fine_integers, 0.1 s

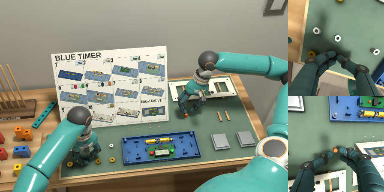R 467 -250 57, 3 23 -97, 46 86 22, 16, tips 0 -17 146, 12 16 147, -12 16 147. L 525 178 29, 1 2 -100, -23 -97 -3, 1, tips 0 10 145, 12 -9 147, -12 -7 147. Base. Camera -39 354 985, 53 -40 -74, -60 -80 1
46748,-25014,5677,-7367,-30009,-3597,1567,0,-1702,14581,1151,1555,14666,-1152,1594,14658,52531,17760,2907,-30956,3633,-155,127,0,1022,14537,1151,-913,14683,-1152,-716,14675,0,0,0

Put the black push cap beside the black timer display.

46720,-24947,5331,-5555,-30907,-1114,1538,0,-1697,14586,1152,1476,14611,-1152,1601,14653,52531,17758,2905,-30958,3635,-150,0,0,617,14388,1152,-610,14532,-1152,-456,14563,1,5,1
